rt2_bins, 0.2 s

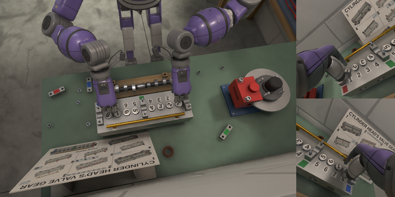R 576 -215 153, 5 0 -100, 100 0 5, 14, tips 15 26 124, 15 67 125, 7 43 74, -10 40 66. L 577 27 154, 5 0 -100, -100 0 -5, 13, tips 15 -27 124, 15 -67 126, 6 -43 74, -10 -40 66. Base. Camera 842 -148 868, -35 9 -93, 18 98 3

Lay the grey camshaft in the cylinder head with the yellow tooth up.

0 96 138 119 128 132 128 203 128 128 128 128 129 128 128 128 128 128 128 128 97 121 119 128 130 128 203 128 129 128 128 128 128 128 128 128 128 128 128 128 128 128
